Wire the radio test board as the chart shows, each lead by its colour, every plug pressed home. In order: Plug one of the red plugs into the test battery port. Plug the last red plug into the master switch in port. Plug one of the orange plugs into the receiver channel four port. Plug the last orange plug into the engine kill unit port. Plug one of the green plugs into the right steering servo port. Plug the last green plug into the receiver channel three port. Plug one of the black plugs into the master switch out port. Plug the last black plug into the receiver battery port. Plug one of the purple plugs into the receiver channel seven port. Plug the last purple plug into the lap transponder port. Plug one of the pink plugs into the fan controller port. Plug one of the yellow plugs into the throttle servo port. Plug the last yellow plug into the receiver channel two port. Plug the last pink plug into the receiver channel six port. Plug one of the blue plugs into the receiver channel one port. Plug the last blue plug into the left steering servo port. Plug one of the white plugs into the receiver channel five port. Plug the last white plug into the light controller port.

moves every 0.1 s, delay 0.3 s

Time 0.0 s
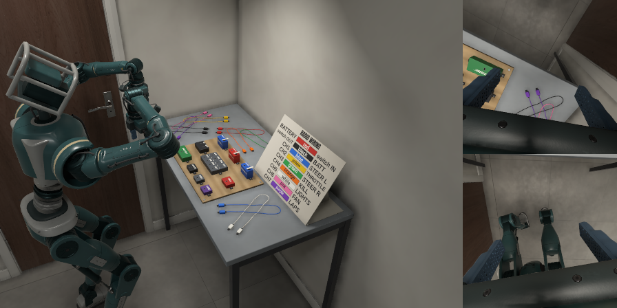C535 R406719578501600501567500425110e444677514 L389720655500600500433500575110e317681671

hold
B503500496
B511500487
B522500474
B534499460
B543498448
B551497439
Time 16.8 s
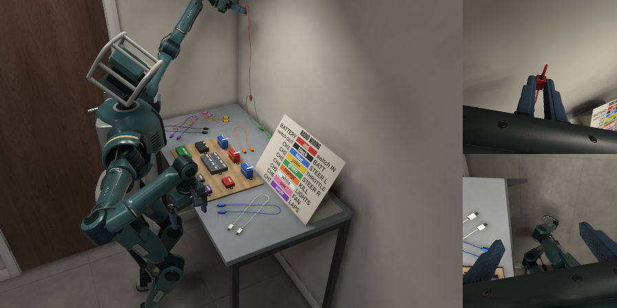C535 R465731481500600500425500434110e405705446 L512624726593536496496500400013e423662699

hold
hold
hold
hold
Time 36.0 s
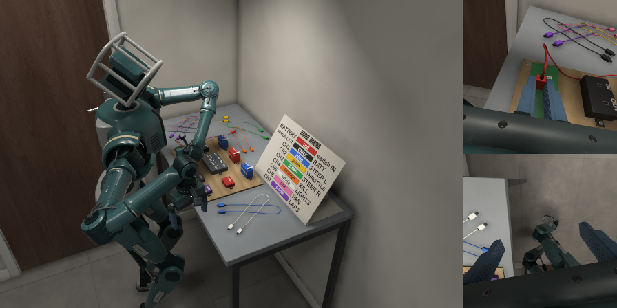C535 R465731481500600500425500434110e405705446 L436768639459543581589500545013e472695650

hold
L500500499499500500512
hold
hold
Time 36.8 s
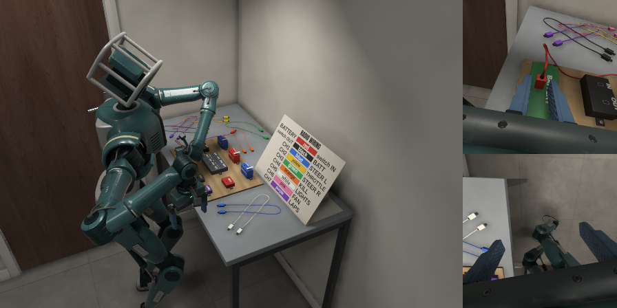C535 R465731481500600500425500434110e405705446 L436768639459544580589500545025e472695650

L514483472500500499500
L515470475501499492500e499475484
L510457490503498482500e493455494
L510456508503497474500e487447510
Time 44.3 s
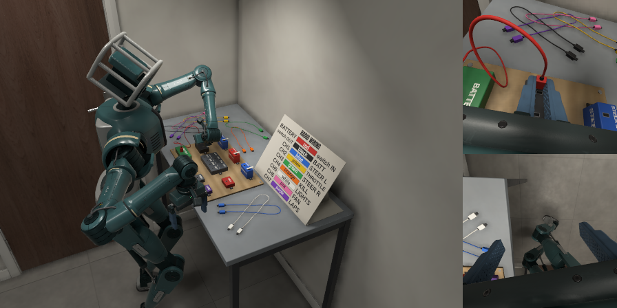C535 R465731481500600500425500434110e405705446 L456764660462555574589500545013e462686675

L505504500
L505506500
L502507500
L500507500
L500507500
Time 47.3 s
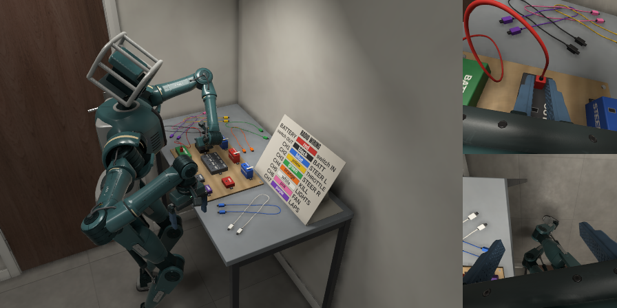C535 R465731481500600500425500434110e405705446 L458768660462556574589500545025e463690674

L501499497
L505496490
L510487481500499499500
L514476472501497498500
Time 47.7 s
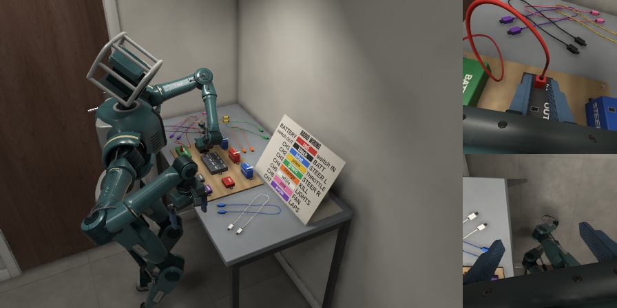C535 R465731481500600500425500434110e405705446 L458768659462556574589500545025e463690674

L513469475502490492500
L506469488504479484500
L502472500506471479500e488476512
L502477503508468477500e486477514
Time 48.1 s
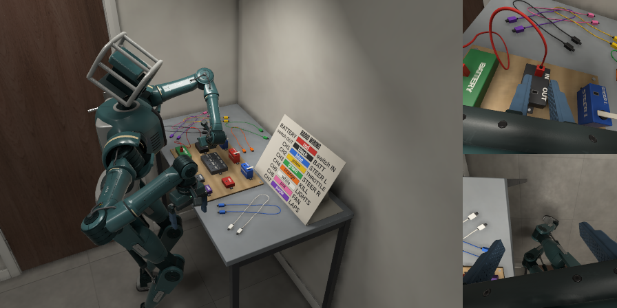C535 R465731481500600500425500434110e405705446 L463759650460557572586495551025e465686668

L505481502509467478500e487481513
L508483502509467480500e488485511
L511486503510467482500e490487509
L514490503510467483500e492490506
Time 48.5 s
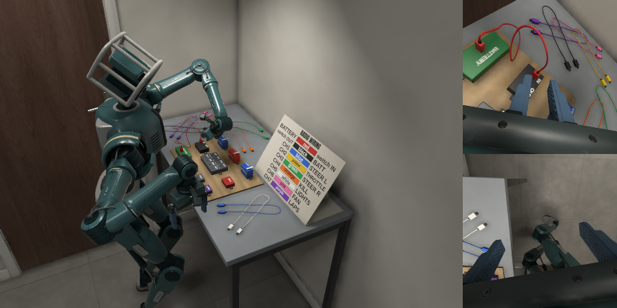C535 R465731481500600500425500434110e405705446 L465749650450564558549465580025e460676674

L517492503511466483500
L517495504511466485500
L517496504511466486500
L518498504512465487500e497495501
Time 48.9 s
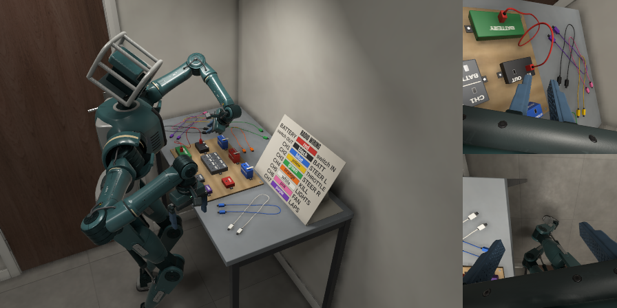C535 R465731481500600500425500434110e405705446 L471744651442571539487444582025e456672677

L518499503513464488500
L519499503513464489500
L519499503512464491500e498508508
L518499504512464492500e498509509
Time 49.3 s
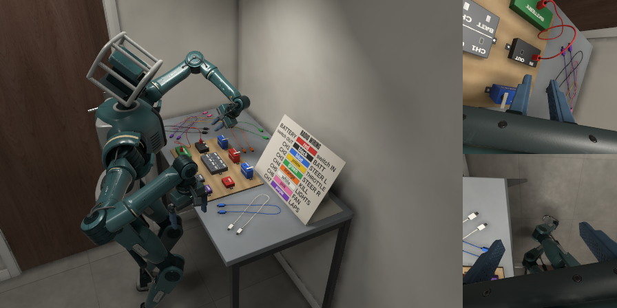C535 R465731481500600500425500434110e405705446 L478743653440576523445439557025e454670678

L518500504512463493500e498511510
L518500503512463494500
L518501503511463496500e498509507
L518501503511463497500e498509507
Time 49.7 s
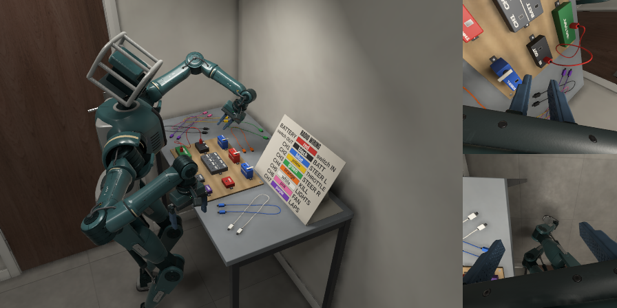C535 R465731481500600500425500434110e405705446 L486742654441581505420441508025e454673681

L518501503511463498500e498509507
L517500503510463499500e499509507
L517501503510462501500
L518502503509462502500e498507505
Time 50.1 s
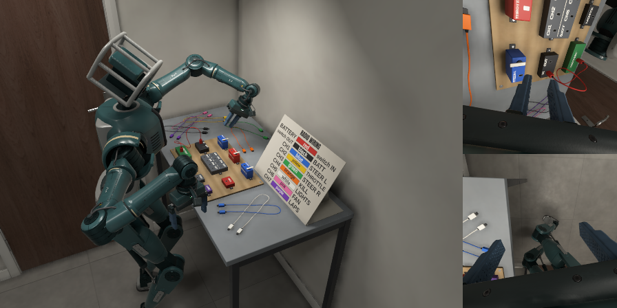C535 R465731481500600500425500434110e405705446 L495742656449584485431449449025e453677683

L518503503508462502500e499510507
L517503504507462503500
L517505503507461505500e496509507
L517506503506462506500e497511507
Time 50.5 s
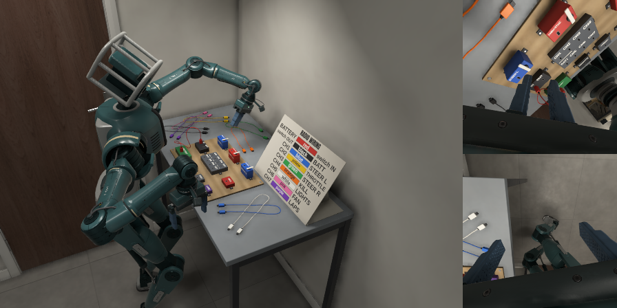C535 R465731481500600500425500434110e405705446 L502743657459586469472456415025e453681686

L516508503505462507500e496509507
L516509503504461507500e495510509
L515510503503462508500
L514511502502462509500
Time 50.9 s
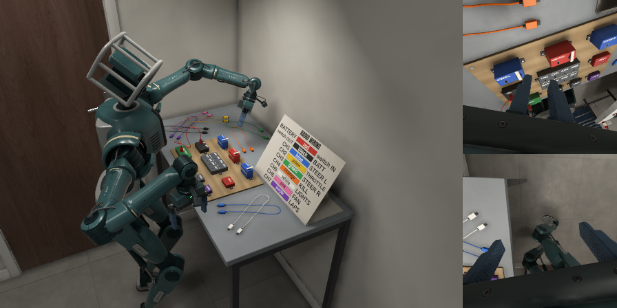C535 R465731481500600500425500434110e405705446 L508745659471585457521462410025e451685689

L513512502501462509500
L512513502500462510500
L511514502498462511500
L510515501497463511500e490510511
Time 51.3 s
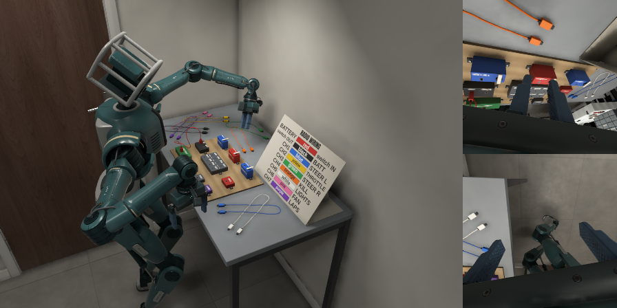C535 R465731481500600500425500434110e405705446 L515751660490584446575471441025e449688692

L510515501496463511500
L509515500495463511500
L507516499494466511500
L506517498493470510500
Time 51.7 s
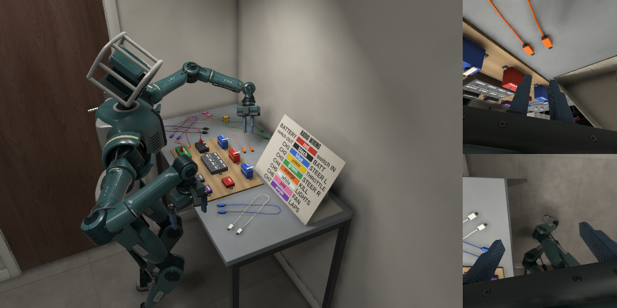C535 R465731481500600500425500434110e405705446 L519756661505581441597483485025e445691696

L504514498495477508500e492510507
L502510499497486505500e494508505
L501506499498494502500
L501502500499498500500
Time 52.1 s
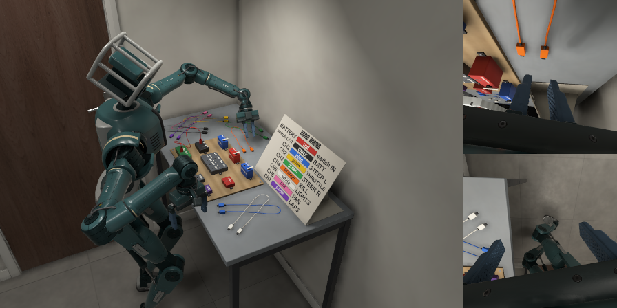C535 R465731481500600500425500434110e405705446 L522764660521577440595499532025e441694700

L500500500
hold
hold
L501507497
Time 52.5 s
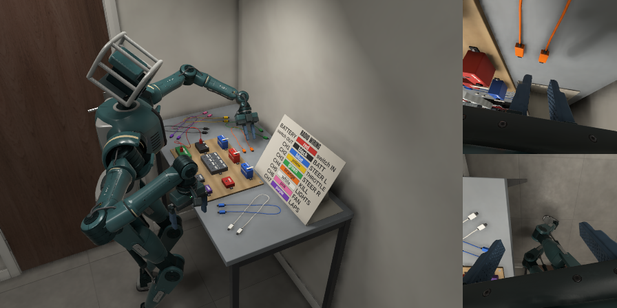C535 R465731481500600500425500434110e405705446 L522765660523576439594500535025e440695700

L502514494501501501500
L503522493502501501500
L503525494
L501522497501500500500
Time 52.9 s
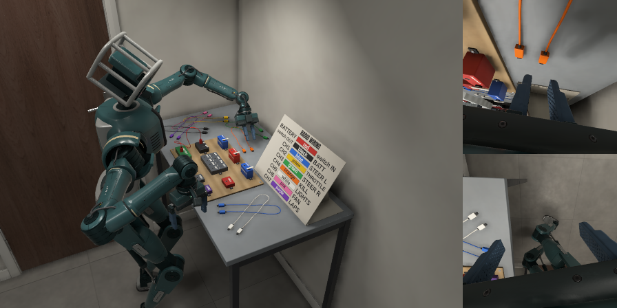C535 R465731481500600500425500434110e405705446 L523768658521577440594500534025e442697699

L500516499
L500510499
L500505499
L500502500
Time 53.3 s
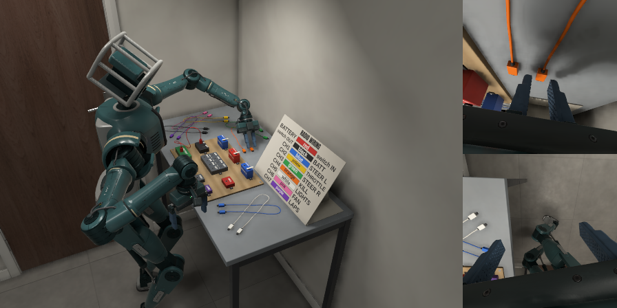C535 R465731481500600500425500434110e405705446 L523776657521578441594500534025e445701697

hold
L500500501500500500475
hold
hold
hold
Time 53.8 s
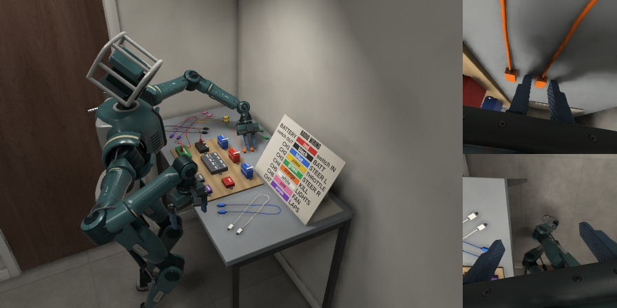C535 R465731481500600500425500434110e405705446 L523778657521578441594500534025e445702697

hold
hold
hold
hold
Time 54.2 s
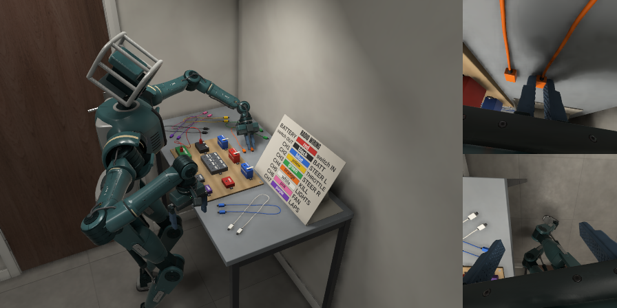C535 R465731481500600500425500434110e405705446 L523778657521578441594500534013e445702697

L500493501
L499485501501502498500
L497474500502509492500
L495467499503517486500
L493465496504522482500
L492467493505525479500
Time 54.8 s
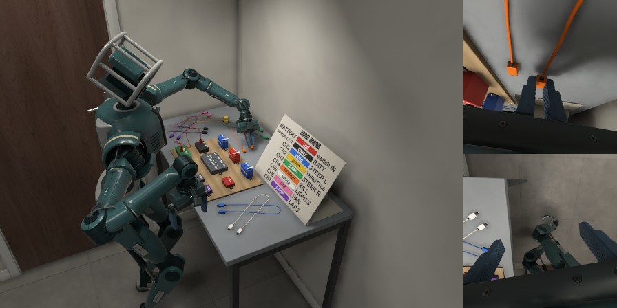C535 R465731481500600500425500434110e405705446 L523772657522578441596495529013e443699699

L492469489505526477500
L492472486506525477500
L491475483506525477500
L490476480506525477500e490493505
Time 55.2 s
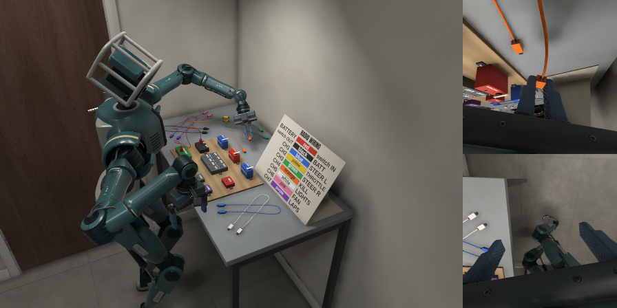C535 R465731481500600500425500434110e405705446 L519757655524575439593465493013e436695703

L489480476506525477500
L490484473506524477500
L490488472506524477500
L490491471506524477500
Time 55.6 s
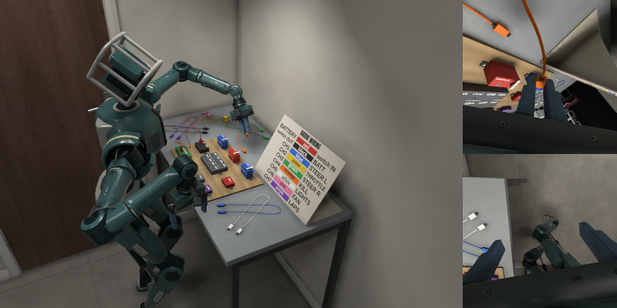C535 R465731481500600500425500434110e405705446 L515747644527573437562437454013e432692705

L488494470507523476500
L487495470507523476500
L485497471507523476500
L483499473508523475500
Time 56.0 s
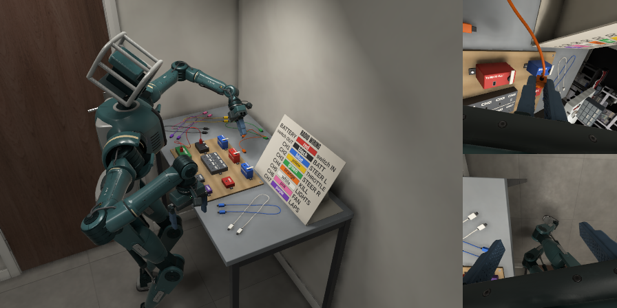C535 R465731481500600500425500434110e405705446 L511743633529570435524429434013e431693706

L479500476508523475500
L475499480508523476500e491500505
L471500484508522475500e487500506
L470502488508522475500
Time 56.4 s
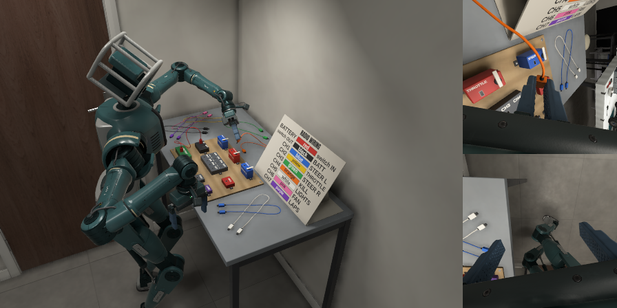C535 R465731481500600500425500434110e405705446 L504743622532568433474439425013e430694706

L471507491508522475500
L473513493509522476500
L481522494509520476500
L490530493508518478500
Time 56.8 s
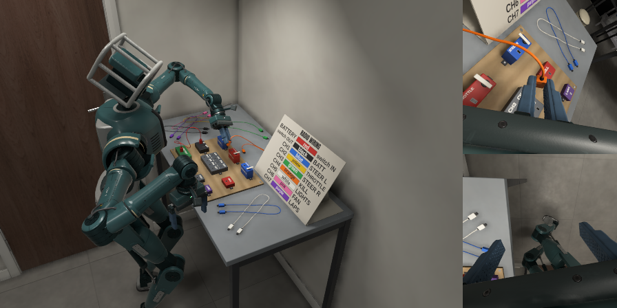C535 R465731481500600500425500434110e405706446 L492744616534564431432466435013e424696709

L497534493505513485500
L501534494503507492500e513508494
L502525496
L501514498
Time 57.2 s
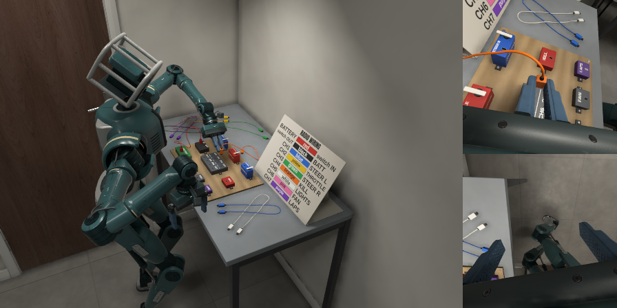C535 R465731481500600500425500434110e405706446 L486758613535562430411498454013e424701709

L500507499
hold
L500500500
hold
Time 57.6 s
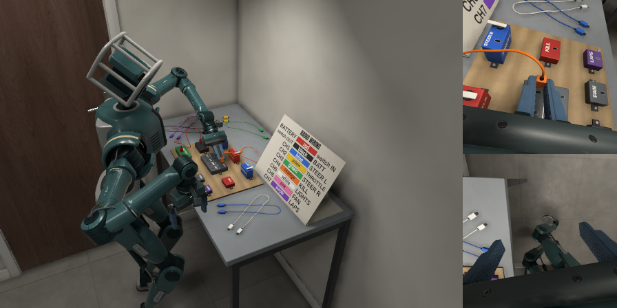C535 R465731481500600500425500434110e405705446 L487763612536562430411500455013e427702708

hold
L498504501
L496508501500501500500
L496509501
L498508501
L500507500
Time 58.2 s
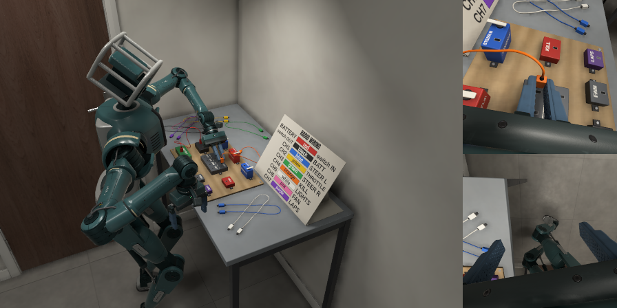C535 R465731481500600500425500434110e405705446 L486765612535562430411500455013e427703708

L500506500
L500507500
L500507500501500500500
L500508500
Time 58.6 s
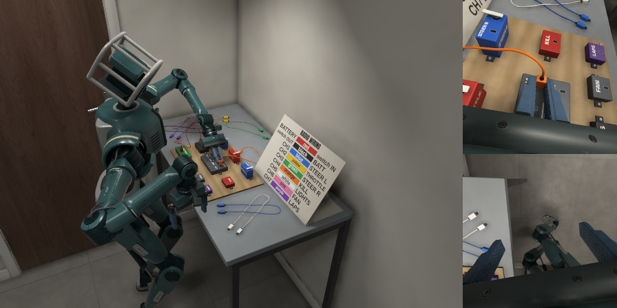C535 R465731481500600500425500434110e405705446 L486767612535562429411500455013e427704708

L500508500
L500509500
L500507500
L500508500
